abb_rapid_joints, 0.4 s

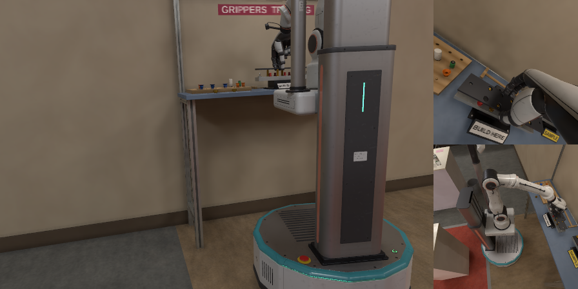R joints -6 -9 129 -21 28 6, 551 48 972, 1 -8 -100, 100 5 0, 52, tips 16 43 179, 30 115 178, 5 118 180, -14 53 84, -30 53 78. Torso joints 456. Base. Camera -1203 552 934, 97 -7 -21, -9 -100 -5
MoveAbsJ [-6.4,-9.1,128.7,-21.4,27.9,6.5], vmax, fine, tool0;
g_MoveTo 52.2;
Set_thumb [15.7,42.7,178.8];
Set_index [30.3,114.6,178.4];
Set_middle [5.4,117.7,179.8];
Set_ring [-13.6,53.4,83.6];
Set_little [-30.1,53.1,77.7];
Set_torso [456.4];
Set_base [0.0,0.0,0.0];

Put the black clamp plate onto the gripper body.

MoveAbsJ [-6.4,-8.7,129.1,-21.9,26.9,7.4], vmax, fine, tool0;
g_MoveTo 37.4;
Set_thumb [18.7,73.1,170.4];
Set_index [29.9,99.0,176.6];
Set_middle [6.2,103.2,177.1];
Set_ring [-14.4,52.6,84.3];
Set_little [-29.1,52.8,78.1];
